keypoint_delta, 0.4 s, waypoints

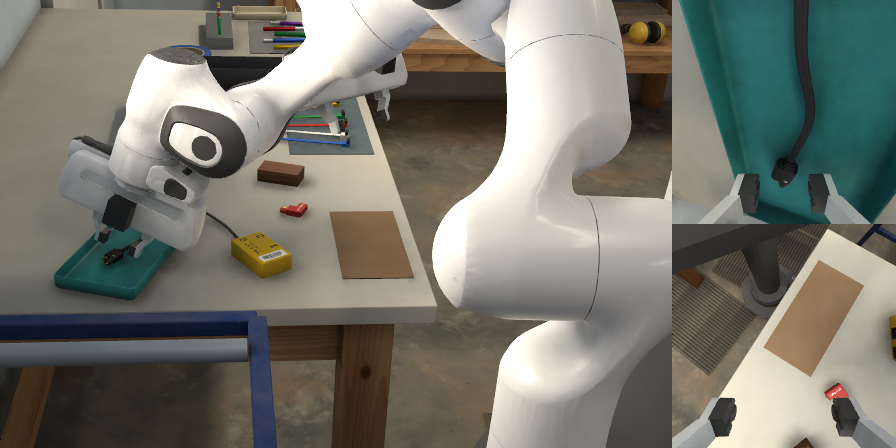R 58 538 1351, 31 87 -39, -79 0 -61, 72. L -271 652 1155, -32 95 -1, 92 31 -23, 36. Camera 684, 2 47 88, 100 -4 0

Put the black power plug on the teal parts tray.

R500500500 L520442500500500501500499501
